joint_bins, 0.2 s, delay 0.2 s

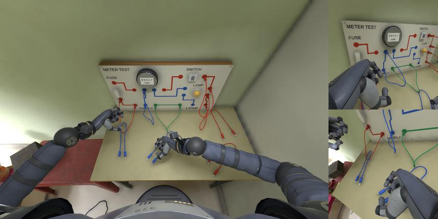R joints 26 38 -71 117 36 -42 85, 337 44 87, -37 72 -59, 92 19 -34, 17, tips 17 25 107, 17 69 108, 6 43 74, -10 40 66, -21 39 60. L joints -15 50 -4 124 60 -31 30, 450 202 192, 19 -67 -72, -97 0 -26, 17, tips 17 -24 107, 17 -69 108, 6 -43 74, -10 -40 66, -21 -39 60. Torso joints 750. Base. Head 0 52. Camera 125 0 695, 62 0 -78, 0 -100 0

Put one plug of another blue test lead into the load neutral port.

137 127 118 127 128 131 107 44 128 128 128 128 128 128 128 128 128 128 128 128 128 128 128 128 128 128 128 128 128 128 45 128 128 128 128 128 128 128 128 128 128 128 128 128 128 128 128 128 128 128 128 128
